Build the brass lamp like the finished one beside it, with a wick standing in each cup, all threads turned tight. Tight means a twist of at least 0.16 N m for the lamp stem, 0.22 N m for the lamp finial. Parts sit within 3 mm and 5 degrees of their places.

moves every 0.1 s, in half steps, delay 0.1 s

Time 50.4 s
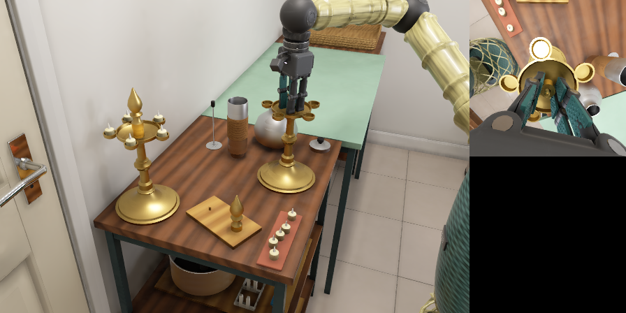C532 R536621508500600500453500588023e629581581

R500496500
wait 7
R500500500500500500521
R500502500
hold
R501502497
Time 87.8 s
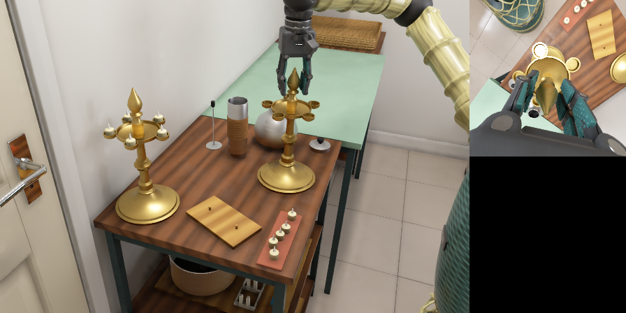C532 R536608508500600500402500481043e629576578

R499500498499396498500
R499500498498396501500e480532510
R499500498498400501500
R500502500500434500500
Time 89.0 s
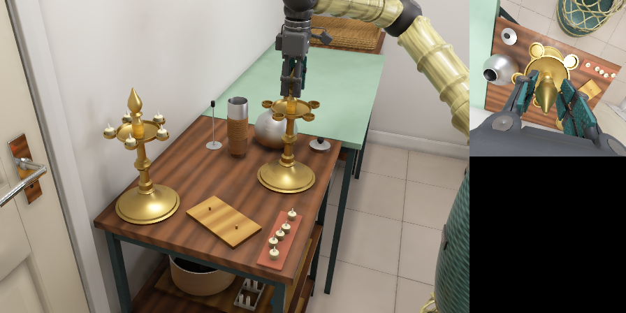C532 R536609508500600500464500407043e626583581

R499500498500594500500
R498500496502604499500
R498500496502606499500
R498500496502606499500
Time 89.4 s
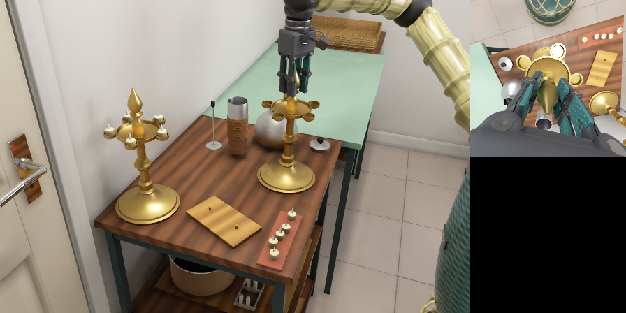C532 R536608508500600500414500448030e630576578

R498500496502606499500
R499500498502606499500e513472485
R499498498502606499500
R499498498502606499500
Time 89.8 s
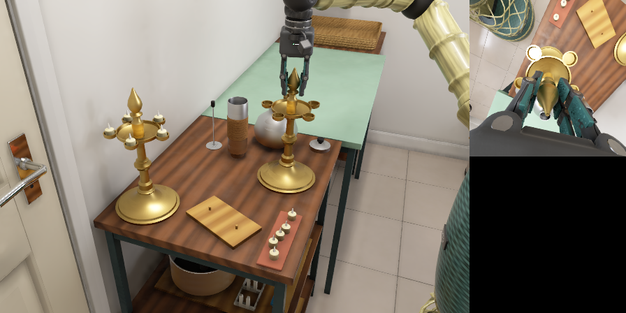C532 R536608508500600500403500525030e633569575

R498498496503608501500
R498498496503606501500
R499498498503598501500e514470482
R499498498503596501500e508482489
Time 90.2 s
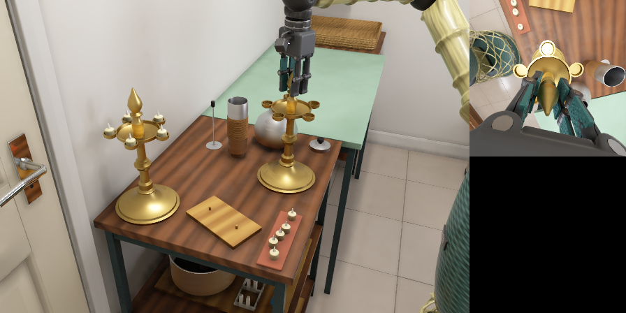C532 R536609508501600500451501587030e637561571

R499498498503600501500
R499498498503608501500
R499498498503610501500e515460472
R499498498504610500500
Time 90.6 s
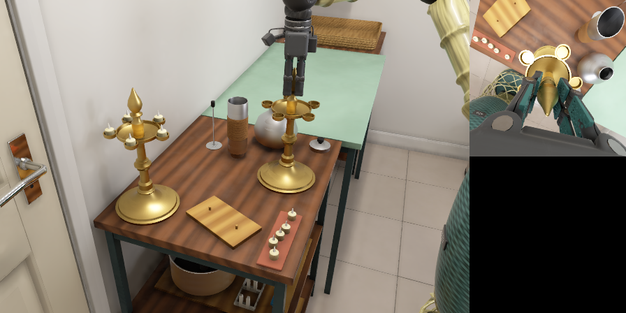C532 R536609508500600499524501597030e640556568

R499498498504610500500
R499498498504604498500e513460467
R499498498502584499500e504480480
R499498498502564499500e497502499
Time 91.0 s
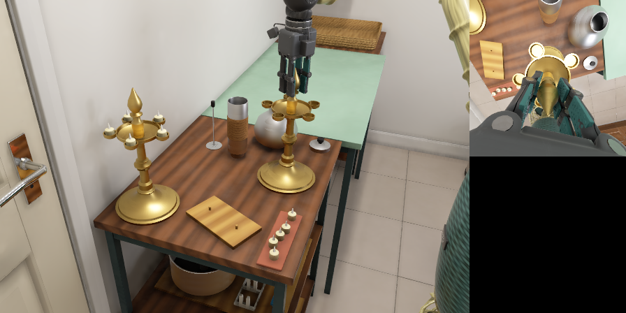C532 R536609508500600500587501549030e643547561

R499498498502556499500e495506503
R499498498500556500500e497498499
R499498498500556500500e495504504
R499498498500554500500e496502502
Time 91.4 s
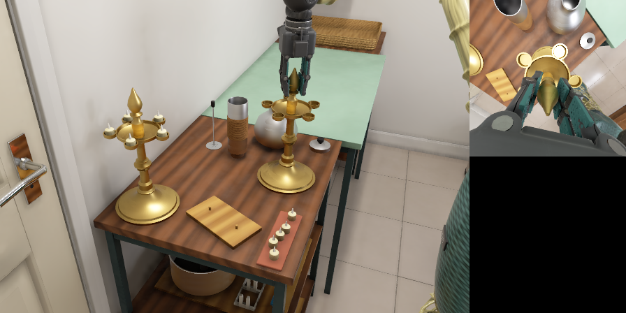C532 R536609508500600500600500505030e643547561

R499498498500554500500
R499498498500556500500
R499498498502556499500
R499498498502556499500e506476477
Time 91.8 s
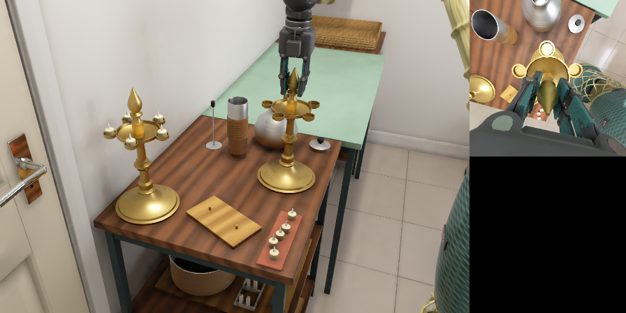C532 R536609508500600500593500464030e644545559

R499498498500556500500
R500500500500492500500
hold
hold
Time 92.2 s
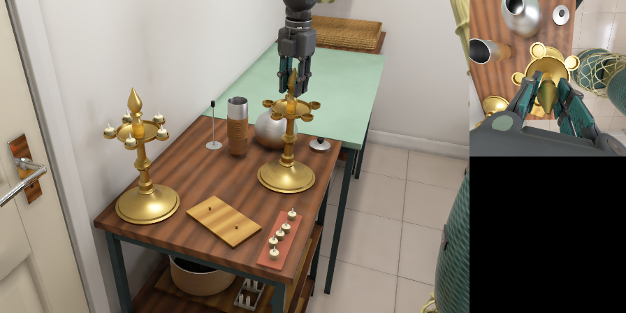C532 R536609508500600500579500438031e645542556

hold
hold
R499500498500498500513
hold
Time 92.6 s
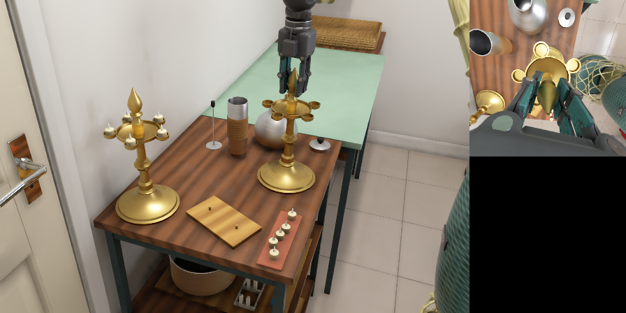C532 R536609508500600500585500448030e645543557

hold
hold
R500498500
R500494500
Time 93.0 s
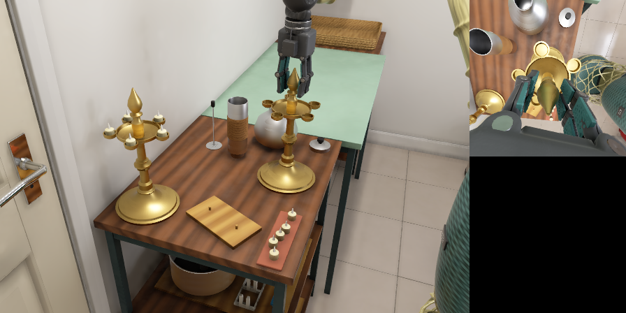C532 R536609508500600500586500449043e645543557

R502486499
R501468497
R499450498
R497436495500494500500
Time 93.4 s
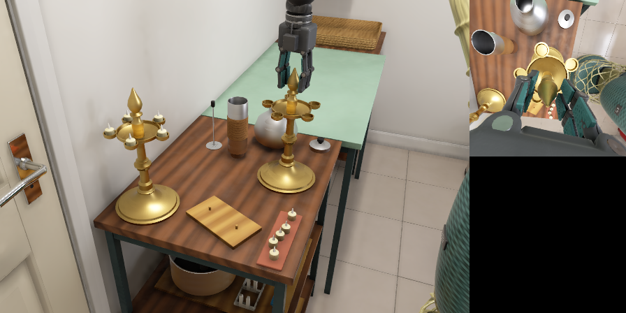C532 R536604508500600500586500449043e645542556

R496432487500488500500e491496495
R489450474500486500500e474510506
R484480463500484500500e464508500
R478514446501478497500e457502490
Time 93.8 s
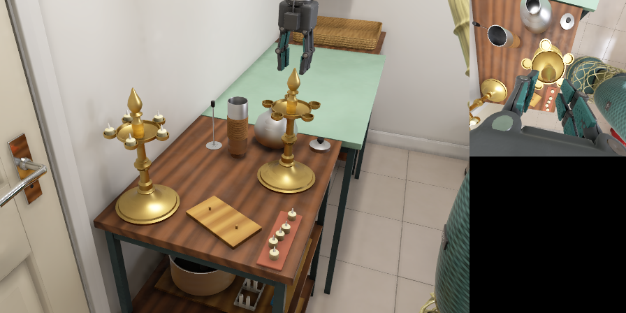C532 R535592504500600500590500456043e644541555

R475538430500470500500
R476560425500464500500
R481572429500460500500
R488580435498456501500
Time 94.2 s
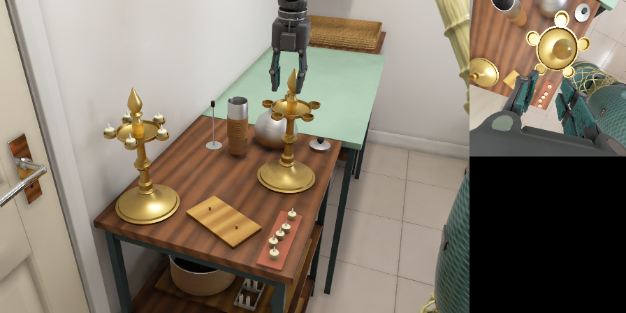C532 R530601489500600501598500478043e633541552

R496584437498454501500
R511590446497454499500e454530511
R521594452497454499500e460536518
R526596458498454501500e464536518
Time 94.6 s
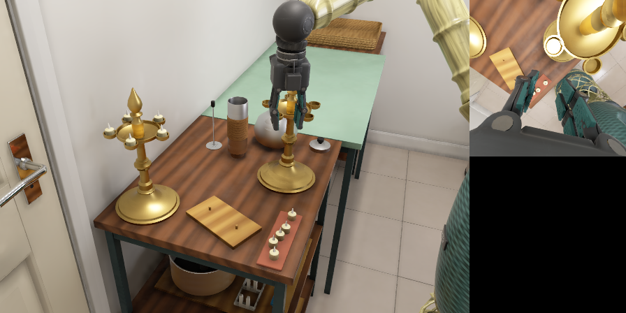C532 R530620477501600501599499513043e622545552

R526594458498456501500e469522504
R521594456498458501500e462514494
R513594454500458500500e448520490
R505594455500462500500
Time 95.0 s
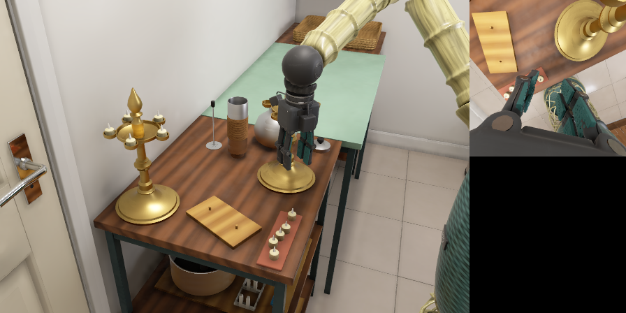C532 R535641467500600501590500544043e614550553

R501592457497466499500
R500580469497472499500
R500566482500480500500
R501542493
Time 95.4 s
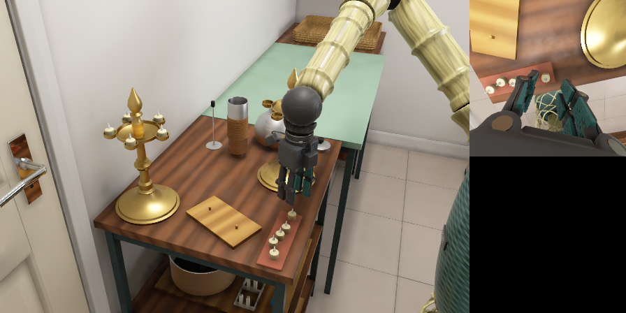C532 R535659460501600500577499564043e601556550

R501518497498498501500
R500506500
R500504500500500500500
hold
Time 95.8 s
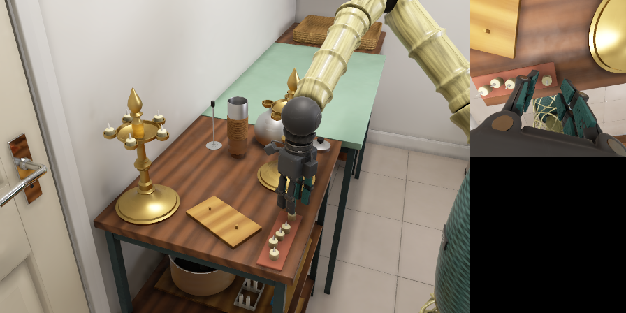C532 R535664459500600500575500566043e597559550

hold
R500500500
hold
R500502500500500500488
R500512500
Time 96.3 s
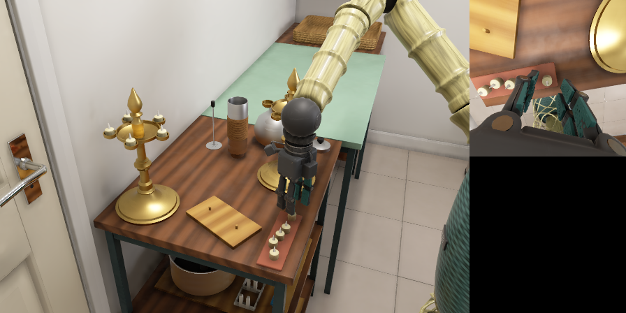C532 R535664459500600500575500566043e597559549

R500524500
R499530498
R497532499
R499524498
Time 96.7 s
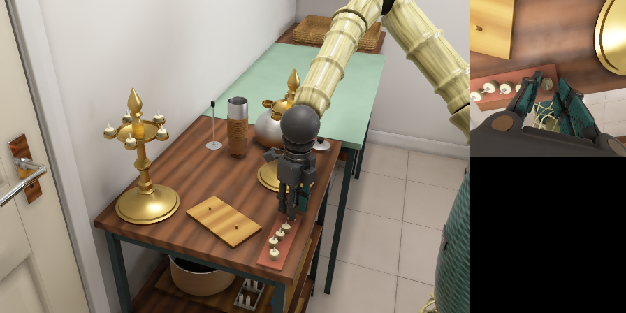C532 R535669459500600500575500566031e595560549

R500512500e493510504
R500504500
hold
hold
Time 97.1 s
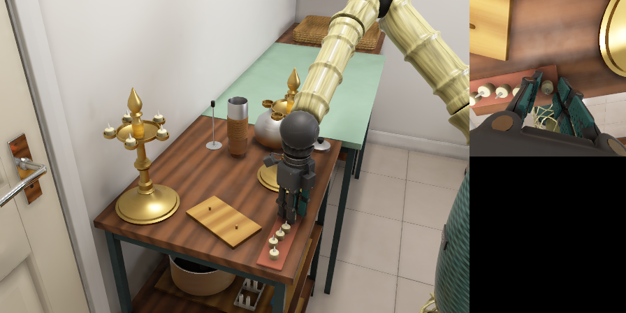C532 R535672459500600500575500566031e593562549

hold
R500498500500500500485
hold
hold
hold
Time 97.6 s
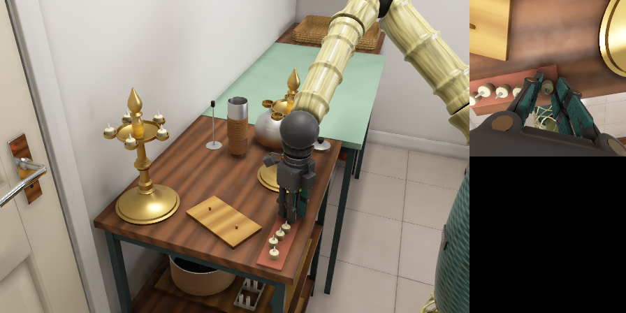C532 R535672459500600500575500566019e593562549

R500498500
R500490500
R495476503
R483460511
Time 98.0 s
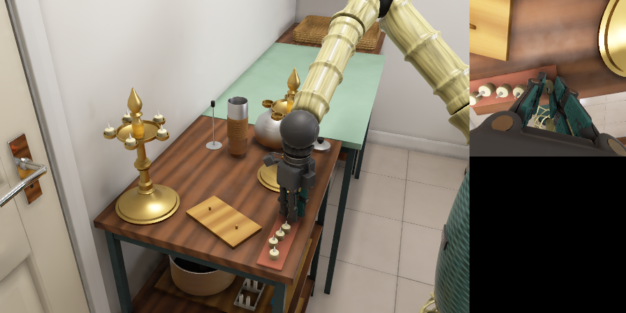C532 R535671459500600500575500566018e594561549

R468444520500502500500
R451432533
R442426544500502500500
R441428551501504502500
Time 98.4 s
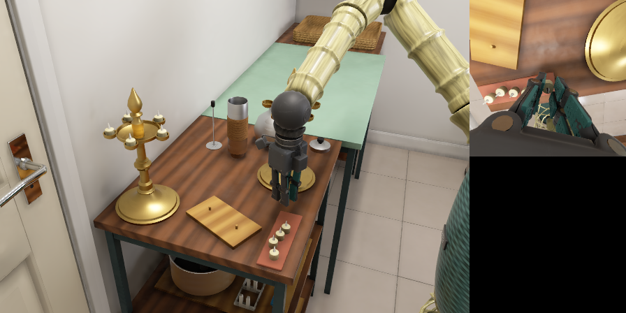C532 R528659464500600500576500565018e598559551

R442428555
R446428558502504499500e515502513
R451428564502504499500
R460430569500504500500
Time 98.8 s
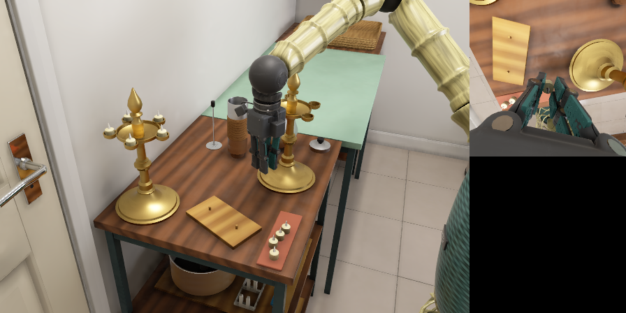C532 R515643476500600500577500563018e602559554

R469426573501504502500
R479428575501504502500
R489430581502504499500
R501432584502504499500
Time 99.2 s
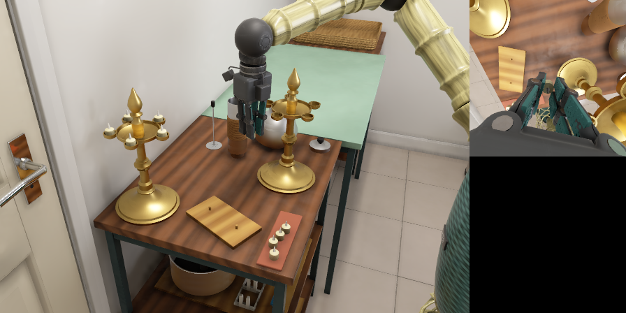C532 R509628492500600500579501561018e608559557

R514434582501504502500
R531440581501504502500
R546450575502504499500
R564462567502504499500e570512539
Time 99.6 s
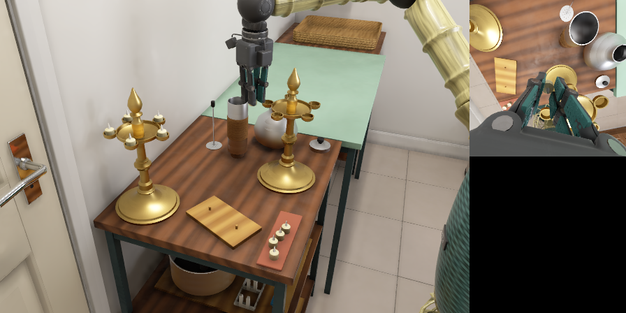C532 R511614510499600500581501559018e619558563

R579478552502504499500
R592496542
R585512527501502497500
R563526514
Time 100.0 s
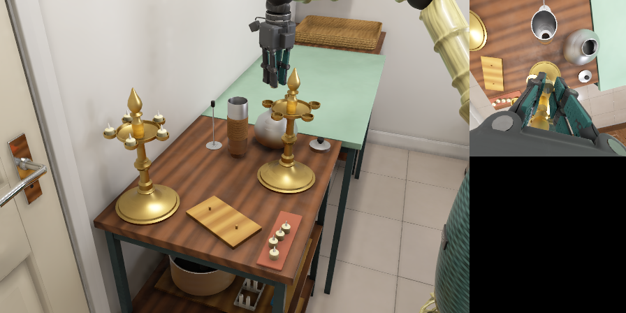C532 R528608522499600500582501557018e637562572

R536530505
R515524499
R503514496500500500500
R499506498
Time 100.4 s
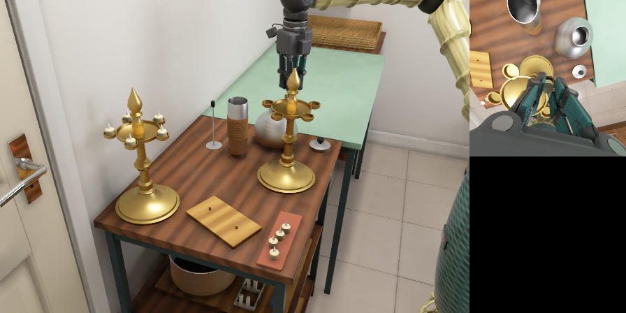C532 R537614525500600500583500556018e644566576

R500504500
hold
hold
hold
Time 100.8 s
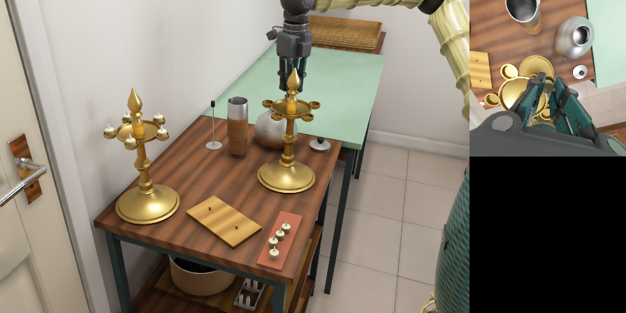C532 R537615525500600500583500556018e645566576

hold
R501508497
R500516496
R501518497
R499512498
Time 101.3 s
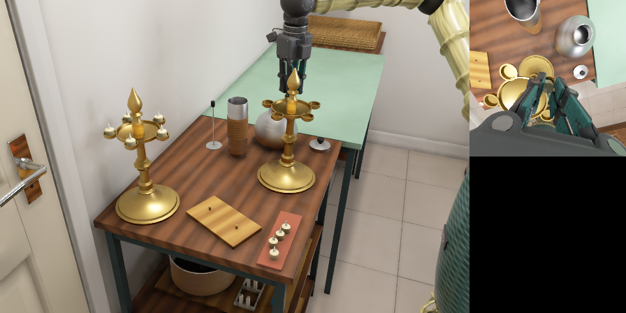C532 R537617524500600500583500556018e644567577

hold
R499500498
hold
hold
R500500500500500500514
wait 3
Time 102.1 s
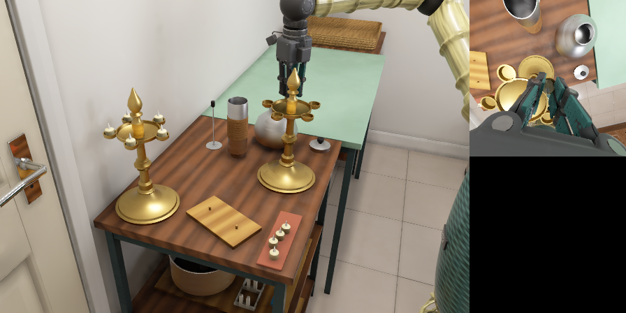C532 R537618524500600500583500556018e644567577

hold
hold
hold
hold
